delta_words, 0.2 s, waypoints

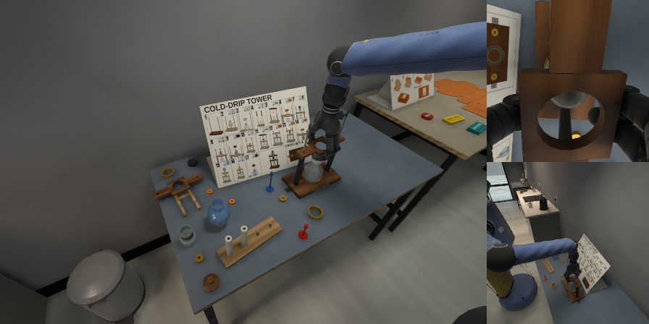R 305 595 694, 0 100 -2, 46 -2 -89, 45, tips 0 -35 176, 15 33 178, -15 33 178. Base. Head -10 43. Camera 773, 0 69 73, 100 0 0

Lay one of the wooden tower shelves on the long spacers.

R right 1 down 4 tipaway 0 open 1t500500501i500500500m500500500 B500500500
